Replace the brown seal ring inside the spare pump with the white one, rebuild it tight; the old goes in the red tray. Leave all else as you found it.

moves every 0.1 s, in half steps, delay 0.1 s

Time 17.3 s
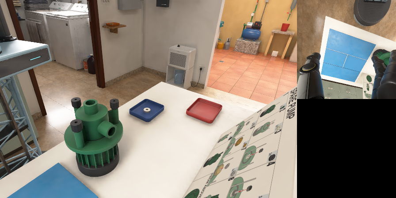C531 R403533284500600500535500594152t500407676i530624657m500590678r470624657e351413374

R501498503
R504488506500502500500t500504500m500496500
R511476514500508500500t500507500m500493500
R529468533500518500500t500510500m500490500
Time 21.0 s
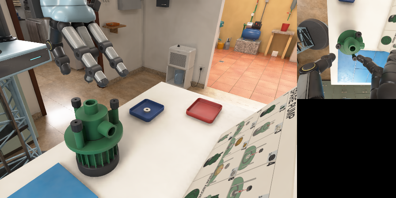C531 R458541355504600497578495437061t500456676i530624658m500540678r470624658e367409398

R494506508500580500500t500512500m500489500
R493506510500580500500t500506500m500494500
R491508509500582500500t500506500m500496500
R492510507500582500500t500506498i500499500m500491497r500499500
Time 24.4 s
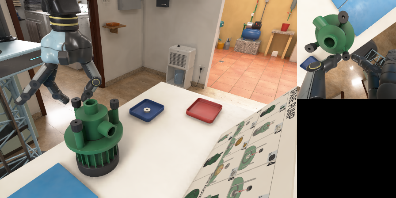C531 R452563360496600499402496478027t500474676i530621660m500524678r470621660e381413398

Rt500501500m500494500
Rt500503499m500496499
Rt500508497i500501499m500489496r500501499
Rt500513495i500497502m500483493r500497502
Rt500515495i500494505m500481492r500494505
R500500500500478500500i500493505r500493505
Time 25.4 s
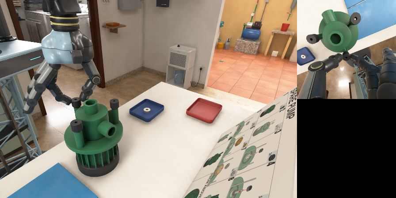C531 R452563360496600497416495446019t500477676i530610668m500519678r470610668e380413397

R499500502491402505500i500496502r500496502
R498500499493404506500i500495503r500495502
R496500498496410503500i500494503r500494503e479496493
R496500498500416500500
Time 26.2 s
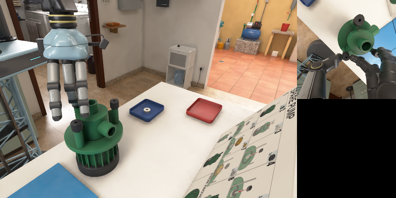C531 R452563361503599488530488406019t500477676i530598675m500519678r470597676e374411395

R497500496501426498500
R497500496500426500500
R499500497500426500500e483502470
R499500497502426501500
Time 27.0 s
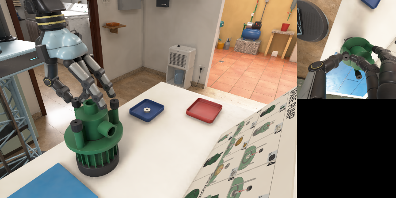C531 R452563360512599498598488485019t500477676i530595676m500519678r470595677e366411386

R502500496502418501500
R502500496501414498500
R503500499500412500500e486520440
R503500499497408505500
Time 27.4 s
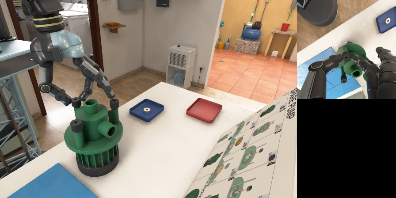C531 R452563360511599505590488543019t500478676i530595676m500519678r470595677e364413377

R504500500495404506500
R504500502493404506500
R502500501492404503500
R502500501495402502500
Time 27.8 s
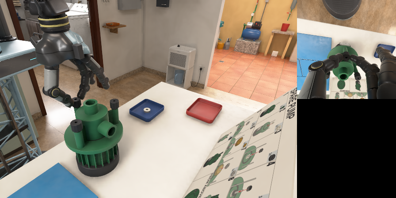C531 R452563360503600506542493590019t500477676i530595676m500519678r470595677e363418367

R502500501497402501500
R502500501500402500500
R500500500500414500500e488530446
R500500500500450500500
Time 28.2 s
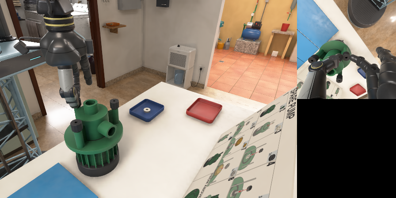C531 R452563360499600504473496596019t500477676i530595676m500519678r470595677e361422357

hold
hold
Rt500512496m500483494
Rt500505498m500492497
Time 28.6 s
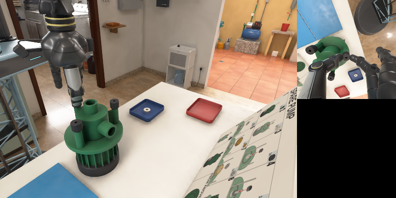C531 R452563360498600504452496588019t500477676i530595676m500519678r470595677e360425353

R502500501500502500500t500499500m500499500
R502500501500508500500m500501500
R500496500500540500500t500499500
R500494500500574500500t500499500m500501500
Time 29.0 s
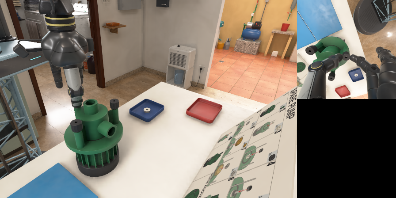C531 R452563360498600504454496589021t500476676i530595676m500521678r470595677e360425353

R502494501500594500500t500498500m500501500
R500496500500598500500t500496500m500504500
R498498499503598499500i500502499m500503500r500502499
R498500499507598499500i500515492m500503500r500516491
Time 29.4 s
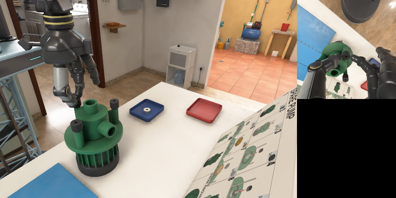C531 R452562360501600505514495599025t500474676i530595676m500523678r470595677e362419364

R498500499509598495500t500499500i500520489r500519489
R498500499508598493500i500520488r500519488
R497498501505594494500i500515489r500515489
R497500501502590496500i500510492r500512491
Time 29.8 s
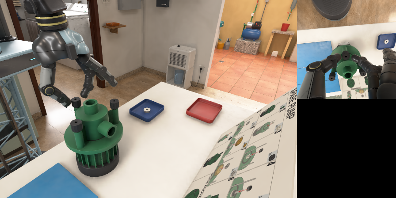C531 R452562360508599507575489565031t500472676i530613666m500525678r470612667e363415373

R500500500500584500500i500507494e508486544
R499500502499580502500r500504497
R499500502500578500500r500501499
R499500502500576500500i500501499
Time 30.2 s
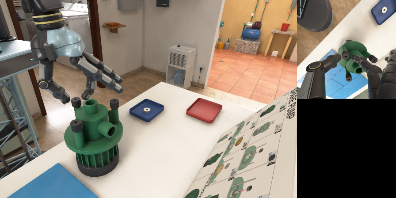C531 R452562360512599502599488508031t500472676i530623658m500525678r470624657e365412383

R500498500498574499500
R500500500497574501500r500502498
R502500501499576502500
R502500501500576500500
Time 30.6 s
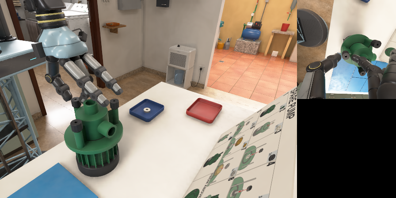C531 R452562360511599495588488455031t500472676i530624657m500525678r470623659e368410390

R500498500498574499500
R499498502497574501500
R501500503499576502500
R502502501500578500500e518504504
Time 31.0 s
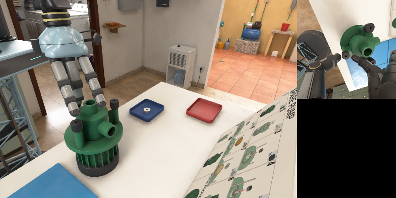C531 R452561360507599490552488415031t500472676i530624657m500525678r470623659e371410395

R501500498500578500500
R500500500500580500500
R504500502499584502500
R502500501502588501500
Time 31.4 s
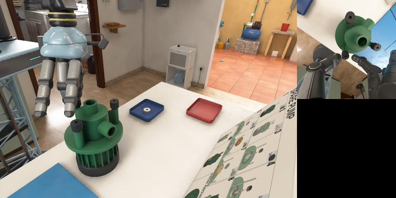C531 R452562360500599488497488401031t500472676i530624657m500525678r470623659e375411396

R501500498505594498500
R499500497507596494500
R498500499508598493500
R498502499505596494500
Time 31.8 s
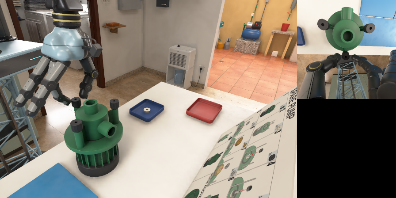C531 R452562360495600494435492424031t500472676i530624657m500525678r470623659e379412397

R500506500502594496500e509504500
R502508501500568500500
R501504498500532500500
hold
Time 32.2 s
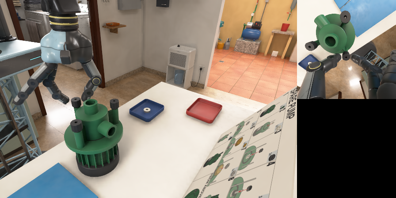C531 R452563360496600499403496478031t500472676i530624657m500525678r470623659e381413397

R498498499500500500500
hold
Rt500502500m500499500r500502498
Rt500505500m500496500
Rt500506500m500495500
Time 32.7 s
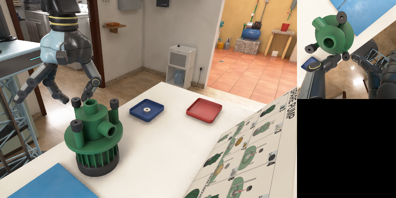C531 R452563360496600499402496481030t500472676i530624657m500525678r470623659e381413397

Rt500506500m500495500
Rt500501499m500494500
Rt500503499m500499500
Rt500507497i500498502m500492497r500501499
Rt500513496i500493506m500486494r500498502
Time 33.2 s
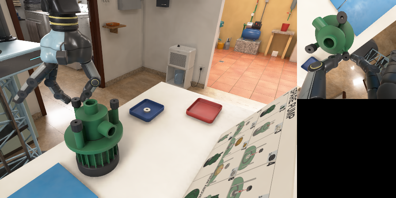C531 R452563360496600499402496481023t500475677i530624657m500521679r470622660e381413397

Rt500516494m500481492r500494505
R500500500500476500500t500515495i500492506r500492507
R500500500500440500500i500492506r500491506
R499500502499414502500i500492506r500493505
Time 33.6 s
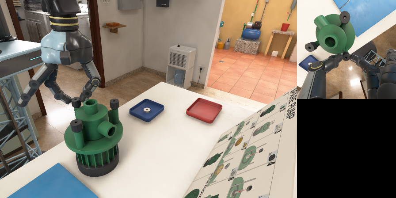C531 R452563360496600499405496469020t500477676i530616664m500519678r470614666e381413397

R499500502496404505500i500492505r500493505
R499500502492402507500i500492505r500492505
R499500502490402507500i500492505r500495503
R499500502493404506500i500492505r500499500
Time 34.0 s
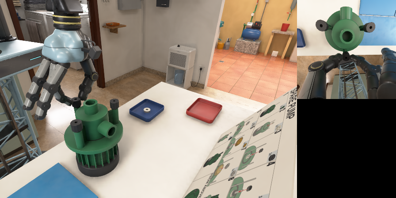C531 R452563360495600492447490416019t500477676i530607670m500520678r470605672e379412396

R498500499496410503500i500493504r500498501
R498500499500414500500e475494488
R496500498501418498500r500495502
R497500496500420500500
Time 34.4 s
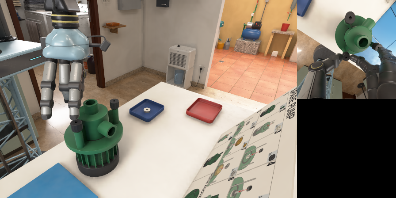C531 R452563361501599488509488401019t500477676i530599675m500520678r470603673e376411396

R499500497500424500500i500498501r500497501
R499500497500424500500m500481492r500495502
R499500497501424498500
R499500497501426498500
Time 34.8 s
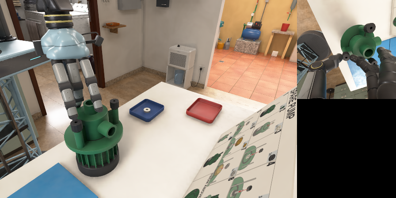C531 R452563361507599490561488422019t500477676i530598675m500520678r470597675e372411394

R499500497501426498500
R499500497500426500500
R502500496502426501500e482506463
R502500496502424501500
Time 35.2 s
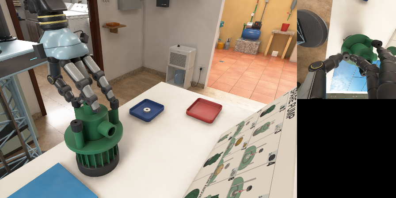C531 R452563361511599495593488465019t500477676i530597676m500520678r470595676e368411390

R502500496503422499500
R501500498501420498500
R502500496501418498500
R504500497500414500500
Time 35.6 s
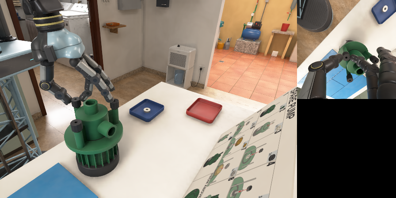C531 R452563360512599502597488521019t500477676i530597676m500520678r470595676e364412382

R504500497501410503500e488520437
R503500499497406505500
R504500500495404506500
R504500502491404505500
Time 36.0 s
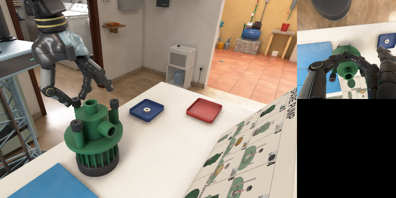C531 R452563360506600507563491577019t500478676i530597676m500520678r470595676e362416370

R504500502492402503500e499522455
R502500501495402502500
R502500501499402502500
R502500501500402500500
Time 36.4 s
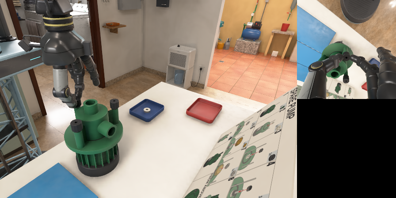C531 R452563360500600504498496600019t500477676i530597676m500520678r470595676e362420361

R502500501500418500500
R502500501500454500500
hold
hold
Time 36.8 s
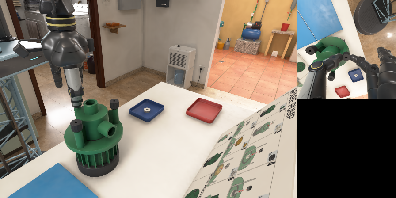C531 R452563360498600503452496588019t500477676i530597676m500520678r470595676e360425352

Rt500511496i500499500m500484494
Rt500505499m500493498
Rt500499500i500501500m500500501
R500498500500508500500i500501500m500501500
R500496500500542500500t500499500
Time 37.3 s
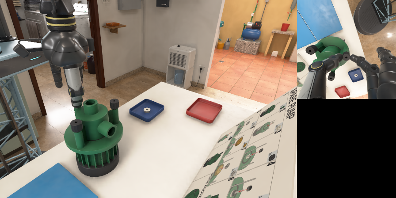C531 R452563360498600503453496588022t500476676i530598676m500521678r470595676e360425352

R500494500500576500500m500501499
R499494502500594500500t500498500m500502500e509472553
R500496500500600500500t500496500m500503500
R499500497505600498500
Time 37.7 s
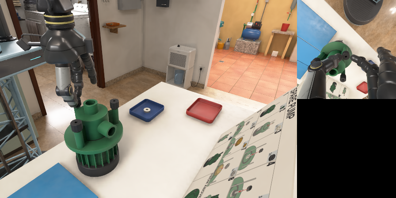C531 R452562361500600504505496600025t500475676i530598676m500522678r470595676e361421360

R498500499508600497500i500505497m500502500r500505497
R496500498509600495500i500514491r500516491
R498500499507598494500i500520487m500501500r500517491
R499500502503594495500r500521487
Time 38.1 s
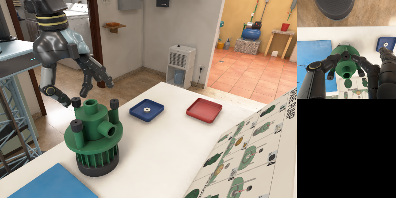C531 R452562360507599507571490570030t500472676i530606671m500525678r470604671e362416370

R499498502502588496500i500513490r500515489
R499498502500584500500i500508493r500510492
R500500500500580500500i500506495r500505495
R499500502498578499500i500504497r500503497e511490538
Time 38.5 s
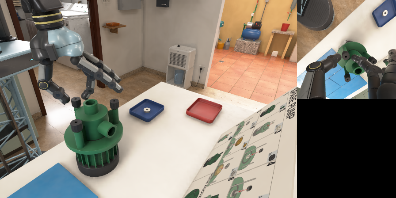C531 R452561360512599502598488513030t500472676i530622659m500525678r470622659e364412381

R499500502498576499500
R499498502498574499500
R501500503500574500500
R500500500499574502500
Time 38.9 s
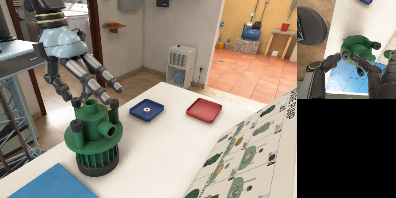C531 R452562360512599495591487460030t500472676i530625657m500525678r470624657e366411388

R500500500499574502500
R502500501500574500500
R502500501500574500500
R500500500497576501500
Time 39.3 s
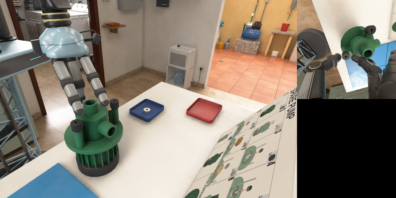C531 R452562360508599491556488418030t500472676i530625657m500525678r470624657e370410393

R500500500497578501500
R502500501500578500500e517504506
R502500501500580500500
R501500498500584500500
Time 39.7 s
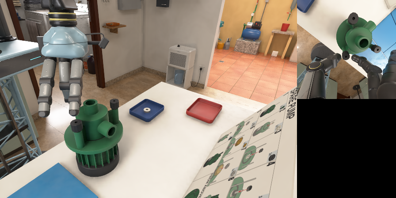C531 R452562360501599488503488401030t500472676i530625657m500525678r470624657e374411396

R502498501502588501500
R500500500505594498500
R499500497507598494500
R498500499508600493500
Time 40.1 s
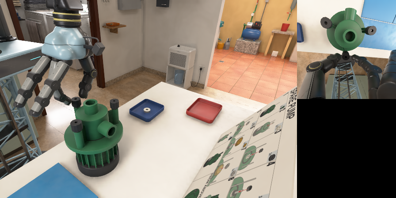C531 R452562360495600492441491420030t500472676i530625657m500525678r470624657e378412397

R500502500505598494500e504502497
R500506500502596496500
R501508498500580500500
R500504500500544500500
